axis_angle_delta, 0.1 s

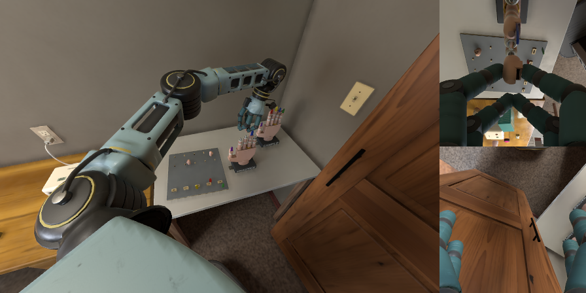R 398 -190 604, 0 0 -100, 0 100 0, 112, tips 19 -66 131, 19 66 131, -19 66 131, -19 -66 131. L 556 277 272, -26 18 -95, -57 -82 0, 12, tips 19 14 130, 19 -15 131, -19 -4 131, -19 5 130. Base. Head 39 46. Camera 117 51 652, 54 44 -72, 63 -78 0

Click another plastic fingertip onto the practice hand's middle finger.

right position: 0.0 0.0 0.0; rotation: 0.03 1.00 0.00 0.1
left position: 0.2 0.1 -0.4; rotation: 0.70 -0.71 -0.09 0.4; gripper: 0.0; thumb: 0.0 -2.2 -1.1; index: 0.0 3.4 -2.2; middle: 0.0 3.3 -2.5; ring: 0.0 -3.2 -2.4
base: 0.0 0.0 0.0
head: -0.1 0.0
